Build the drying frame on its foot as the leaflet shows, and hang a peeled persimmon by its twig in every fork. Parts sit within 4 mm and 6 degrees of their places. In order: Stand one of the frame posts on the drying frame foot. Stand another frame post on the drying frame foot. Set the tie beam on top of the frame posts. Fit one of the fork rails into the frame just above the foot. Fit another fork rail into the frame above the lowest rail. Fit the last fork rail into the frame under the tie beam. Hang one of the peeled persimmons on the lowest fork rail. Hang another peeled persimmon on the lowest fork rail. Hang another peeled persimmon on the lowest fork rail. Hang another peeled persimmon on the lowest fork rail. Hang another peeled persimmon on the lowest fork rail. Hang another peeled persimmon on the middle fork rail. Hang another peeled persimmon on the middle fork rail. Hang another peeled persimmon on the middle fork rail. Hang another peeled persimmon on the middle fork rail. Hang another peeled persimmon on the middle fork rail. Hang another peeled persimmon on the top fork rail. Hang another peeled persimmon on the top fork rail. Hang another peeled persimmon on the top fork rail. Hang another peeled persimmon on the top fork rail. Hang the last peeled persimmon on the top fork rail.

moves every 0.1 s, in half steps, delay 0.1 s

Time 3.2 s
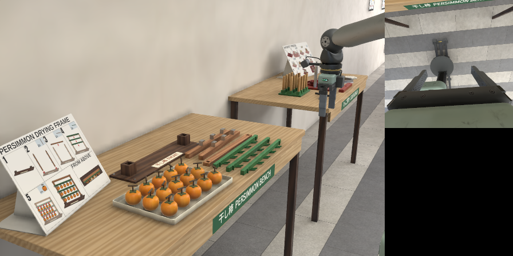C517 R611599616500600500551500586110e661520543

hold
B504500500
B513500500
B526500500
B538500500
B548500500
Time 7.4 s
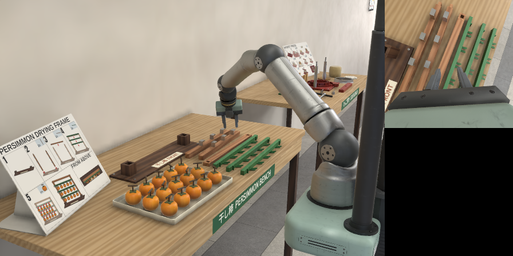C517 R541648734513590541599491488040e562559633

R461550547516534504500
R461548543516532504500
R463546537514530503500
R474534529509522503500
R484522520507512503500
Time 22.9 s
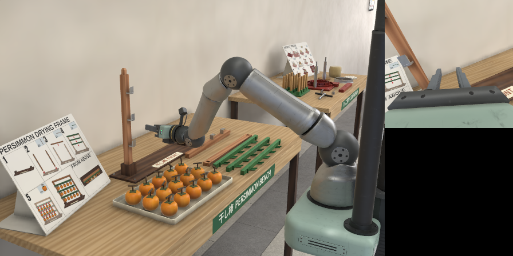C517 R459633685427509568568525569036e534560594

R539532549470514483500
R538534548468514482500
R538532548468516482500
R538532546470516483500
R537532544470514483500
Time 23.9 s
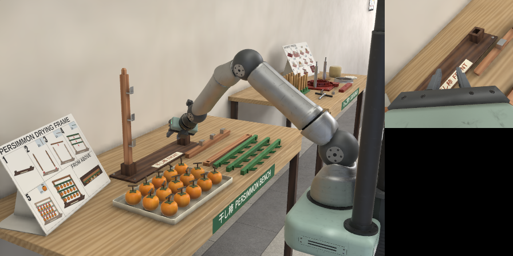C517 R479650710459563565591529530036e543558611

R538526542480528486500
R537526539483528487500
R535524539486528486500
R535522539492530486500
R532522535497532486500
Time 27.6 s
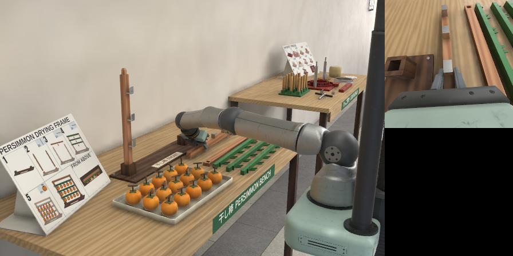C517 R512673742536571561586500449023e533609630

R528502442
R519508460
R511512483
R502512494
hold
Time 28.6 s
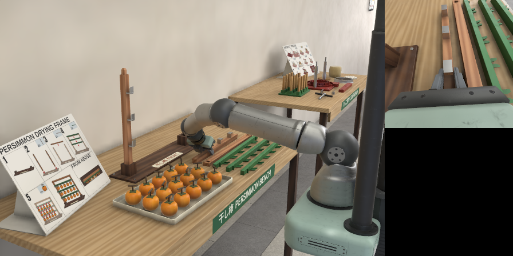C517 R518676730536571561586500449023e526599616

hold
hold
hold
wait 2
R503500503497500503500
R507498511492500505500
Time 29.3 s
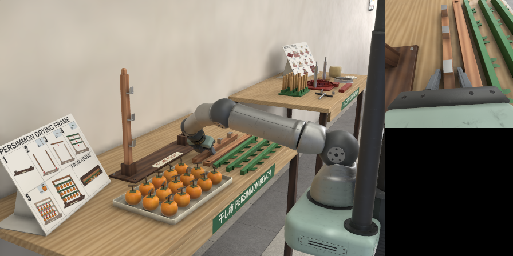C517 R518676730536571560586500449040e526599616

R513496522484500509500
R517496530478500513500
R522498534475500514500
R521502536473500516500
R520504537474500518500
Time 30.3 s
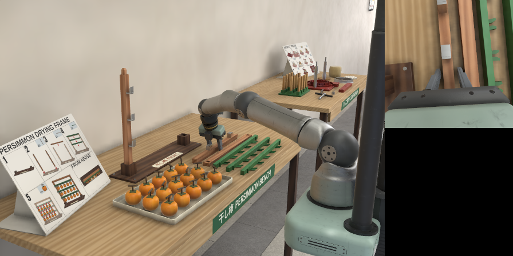C517 R526677744519593531586500448040e549600644

hold
R500500500500500500460
hold
hold
hold
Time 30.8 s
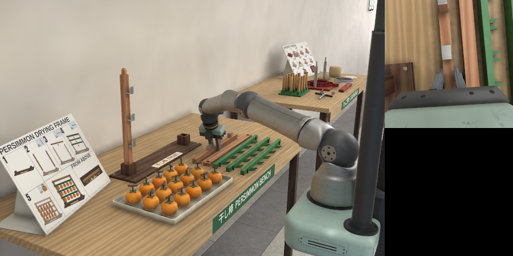C517 R526677744518593531586500449023e550600645

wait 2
R502476501
R499452502
R494438504506496502500
R488438508514490503500
R482446513522484504500
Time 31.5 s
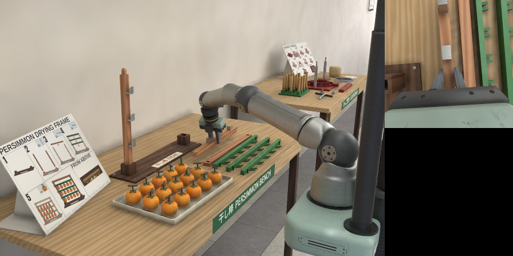C517 R525665745516592536588504452023e549591642

R479460516526482505500
R477466515527480508500
R477464515529478509500
R477464515530480507500
R475466514530480507500
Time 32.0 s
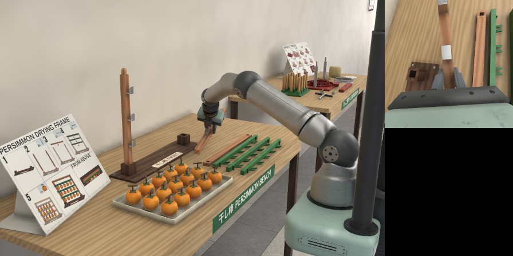C517 R519656749502581559594519471023e547579635

R475464514529480509500
R476462512527478508500
R478462513527478508500
R477462515529480509500
R476462512529480509500
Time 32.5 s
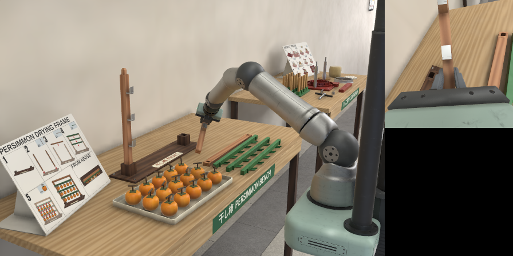C517 R513646753483562577595530497023e548571630

R474464512528480506500
R476462512528480506500
R475464510529478509500
R477462511529478509500
R477462511527480508500
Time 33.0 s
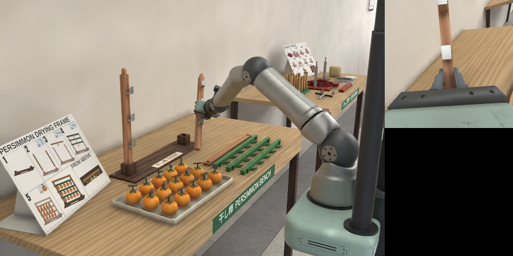C517 R506636756463537585591533525023e554567633

R476460508529480509500
R478462509529478509500
R478462509527478508500
R478462509527478508500
R476462506529480509500
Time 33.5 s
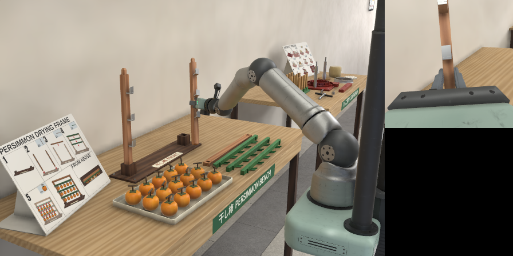C517 R499625759444511582581529551023e560569639

R478462507529480509500
R476464506530478507500
R479462505530478507500
R477464504529480509500
R479462505529480509500
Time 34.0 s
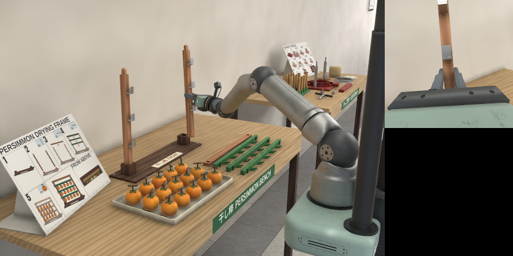C517 R493614760429485569567517572023e562577645

R479464505527478508500
R480466501527480508500
R485484501523484506500
R489506500516488504500
R495520502507494503500
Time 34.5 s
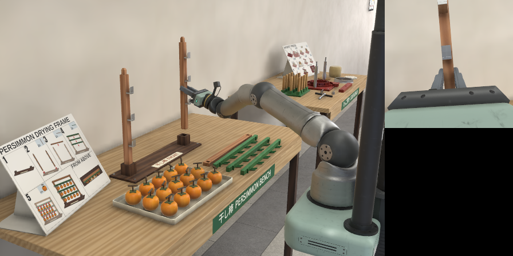C517 R487607761420466549552501585023e564593652

R500524500
R500518500
R500506500500500500500
hold
hold
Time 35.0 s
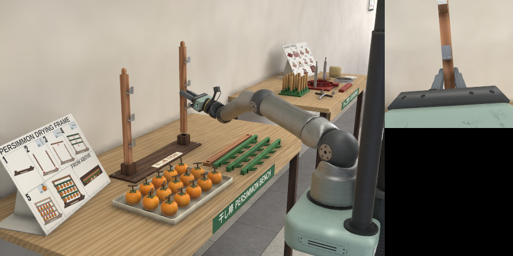C517 R487612761419464547551500586023e564600654

R500502500
R498506499
R498508499
R498508499
R500508500
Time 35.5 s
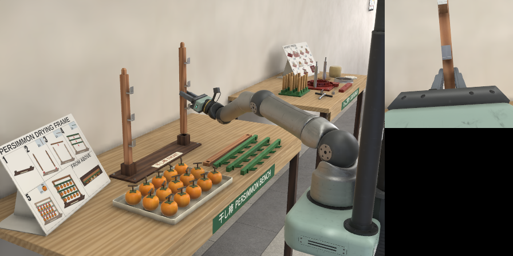C517 R487613761419464547551500586023e564601655

R500510500
R500510500
R500510500
R500510500
R500510500
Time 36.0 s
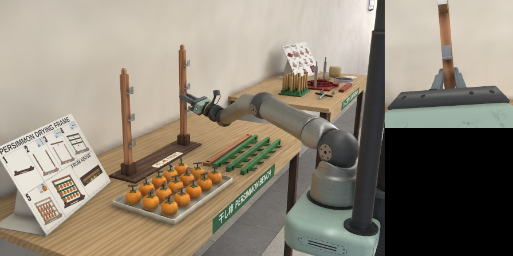C517 R487616761419464547551500586023e564603655

R500510500
R500510500
R500510500
R500510500
R500510500
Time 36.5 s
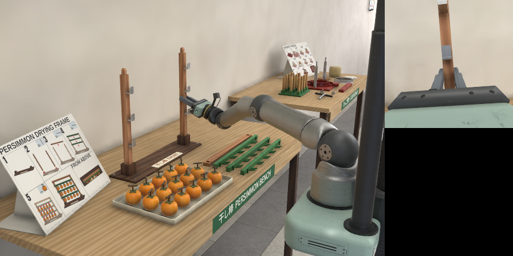C517 R487619761419464547551500586023e564605655

R501510498
R501510498
R500510500
R502510501
R502510501
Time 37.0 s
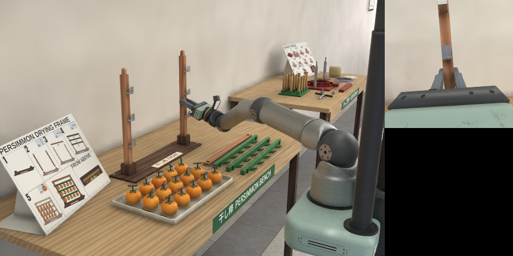C517 R487622761419464547551500586023e564607656

R500512500500500500500
R500512500
R500510500
R500510500
R500508500
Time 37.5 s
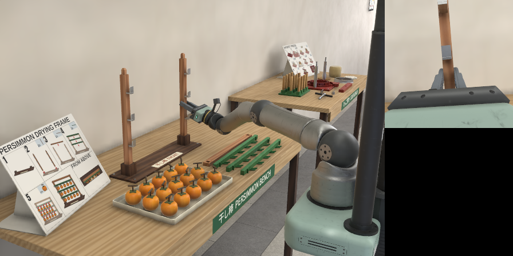C517 R487625761419464547551500586023e565611656

R500508500
R500508500
hold
hold
R500502500500500500519
hold
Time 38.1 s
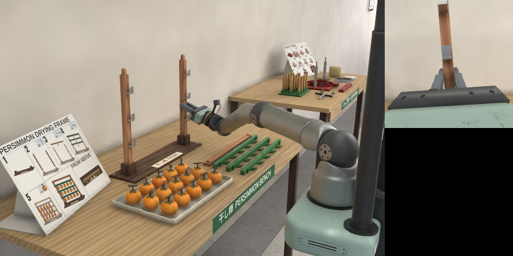C517 R487626761420464547551500586023e565612656

R500502500
hold
hold
hold
hold
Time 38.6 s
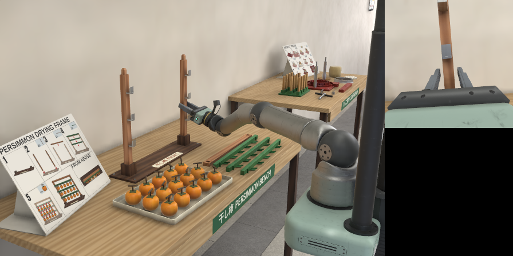C517 R487627761420464547551500586042e565612656

hold
hold
hold
hold
R514490492
R530478483
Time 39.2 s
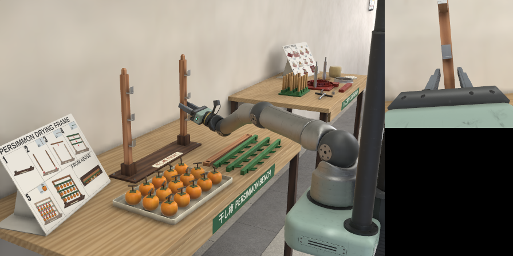C517 R487627761419464547551500586042e565612656

R547468472496500499500
R552474470490502498497
R544490474482506497500
R528512483472508494500e495428473
R518524485466510494500
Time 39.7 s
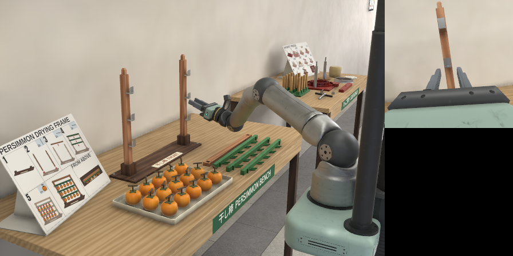C517 R499622754421471553554508584039e566589652

R518528487466510494500
R519528488464510493500
R518528487464510493500
R516528485464512493500
R518530485465512491500
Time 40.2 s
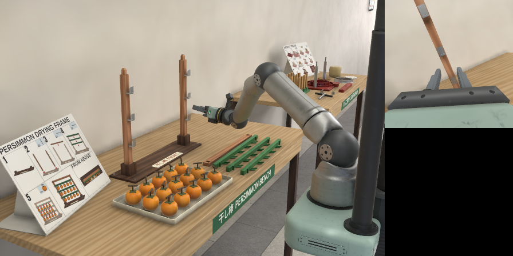C517 R504630750426496567563531572039e566574646

R518528485466510494500
R520528486466510494500
R521530484465510491500
R519528484464510493500
R519530484464512493500
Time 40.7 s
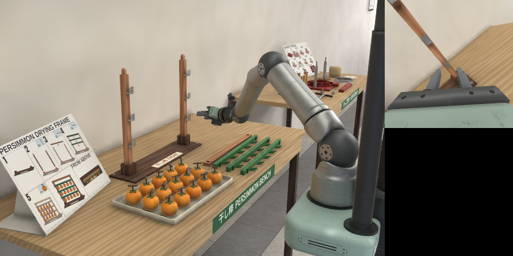C517 R510638746433524571572547551039e568564641

R519530484465512491500
R518526481467510492500
R519528484467510492500
R518528481466512489500
R518528481466512489500
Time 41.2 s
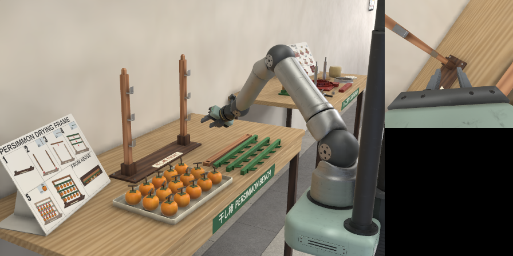C517 R515646741444551565580555526039e574558639

R517524483469512491500
R519520488474512490500
R516518487473512488500e588528544
R518518485471514487500e563532536
R514522480468514488500e537530527
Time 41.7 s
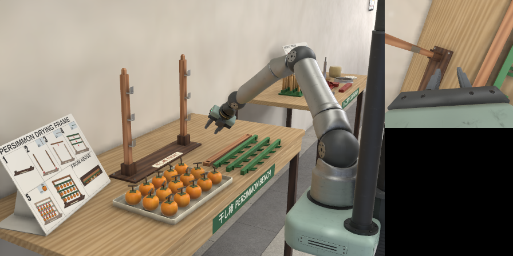C517 R520652737458573554587550500039e594560648

R516522480469514486500e516528519
R518522481470514484500e501526515
R516522480470516484500e491526514
R515520482470516484500
R517520483470516483500
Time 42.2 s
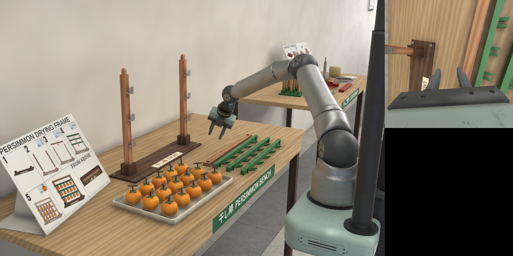C517 R524658732476591534591534474039e598567653

R518518481472516483500
R516518480472516483500
R517518483472514483500
R514518484472514483500
R512514485477512487500
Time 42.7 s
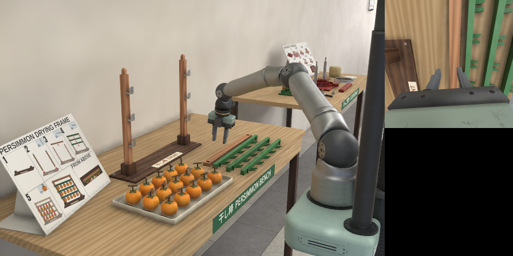C517 R529663726496600508588507453039e589578657

R509508488484508492500
hold
R501502498498502499500
hold
hold
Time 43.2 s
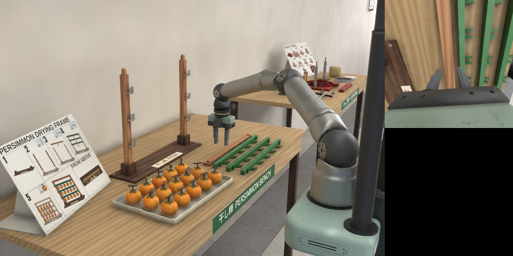C517 R530664725500600500586500449039e587582658

R502504501
R502522501
R499544502501500498500
R499554502
R500550500e500530511
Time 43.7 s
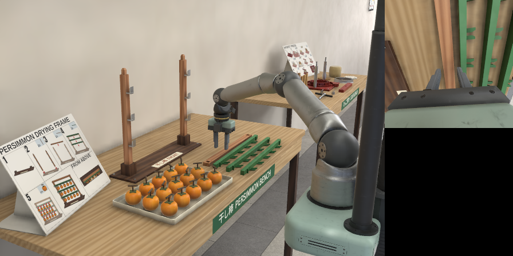C517 R531672725501600500586500449039e586585659

R500536500
R500522500
R500510500
hold
hold
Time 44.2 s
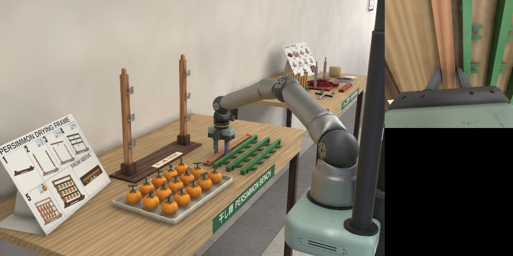C517 R531678725500600500586500449039e586589660

R500498500500500500461
hold
R500500500
hold
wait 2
R500476500
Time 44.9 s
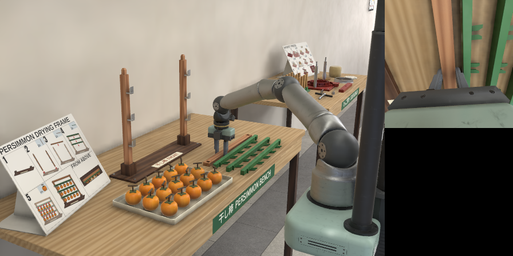C517 R531678725500600500586500449030e586589660

R504452495500498500500
R521448478500492500500
R541460460500484500500
R559476445498476499500
R567490433498472499500e574434478
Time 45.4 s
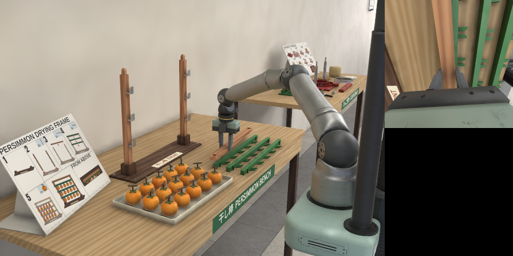C517 R537668718500600501590500457030e592578657

R566498431500470500500e572444478
R559500432500468500500
R549500437498466499500
R541500441498466499500
R539500440500466500500
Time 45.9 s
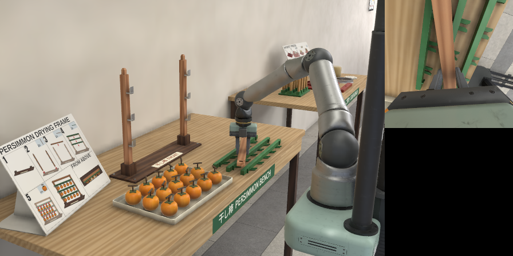C517 R554667699500600500600500490030e612560649

R539500440500464500500e543470476
R539498440498464499500e543474476
R541500443498464499500e538474473
R539500442500464500500e536474473
R535502445500468500500e531478473
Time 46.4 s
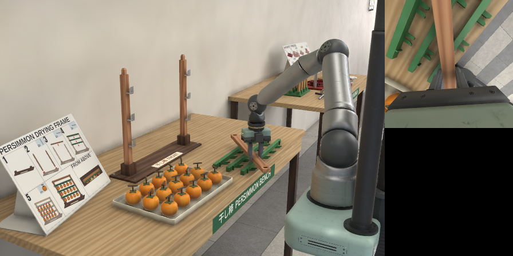C517 R564667684500600500598500522030e621554643

R525514460500478500500
R515526478500488500500
R507526492500494500500
R501518496
hold
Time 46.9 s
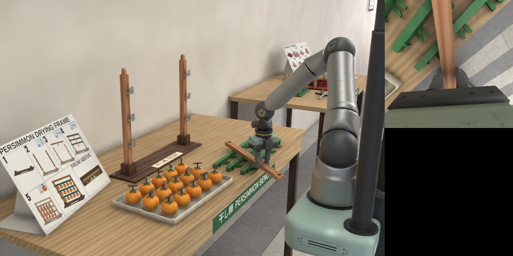C517 R569673676500600500593500537030e625552641

hold
hold
hold
R499500502500500500520
hold
hold
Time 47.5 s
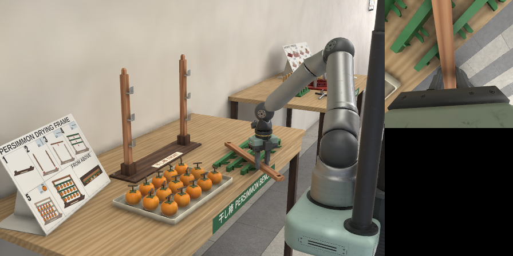C517 R569673676500600500593500537030e625552641

hold
hold
hold
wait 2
R500500500497500503500
R501500498494500511500
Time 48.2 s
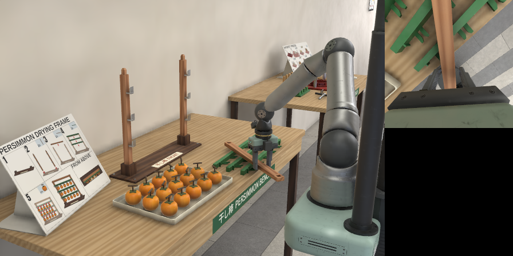C517 R569673676499600499593501537050e625553641

R501502498493500519500
R499502497490500526500
R498502499486500531500
R498502499486500533500
R499500497486500533500e590566506
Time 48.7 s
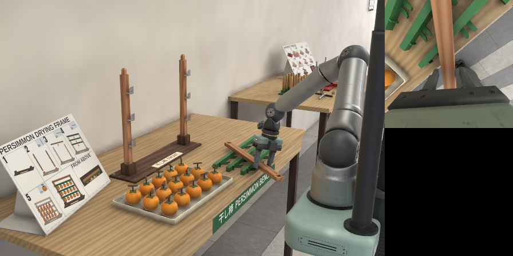C517 R569673676478597490590524536050e639559642

R498500499486500533500
R498500499487500534500
R496500499487500534500
R498500499486500533500
R498500499486500533500
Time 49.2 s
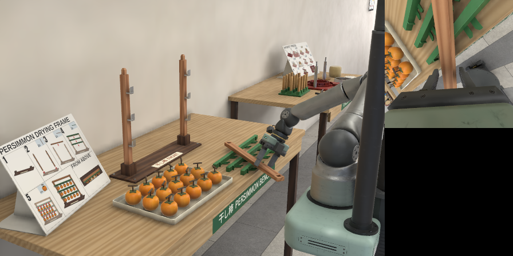C517 R568673675446581478576558530050e664583642

R496498499487500534500
R498498499487500534500
R498500499486500533500e542598484
R496498499486500533500
R498498499486500533500
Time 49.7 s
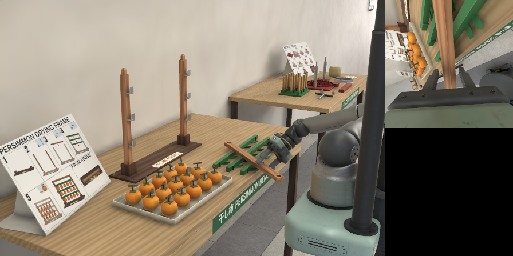C517 R567673675426560469555580522050e675603639

R498498499487500534500
R498498499487500534500
R498498499486500533500
R498498499486500533500
R498498499487500534500
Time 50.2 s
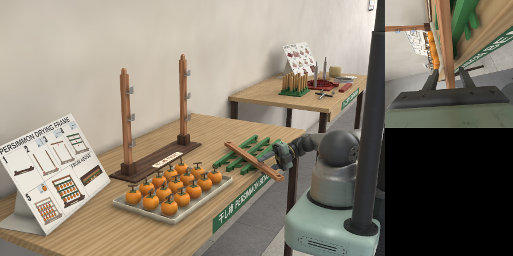C517 R567672675411529464527596511050e679627634

R498498499488500532500
R500498500488500527500e490548492
R500498500490500522500e492522499
R500500500495500513500
R500500500498500506500
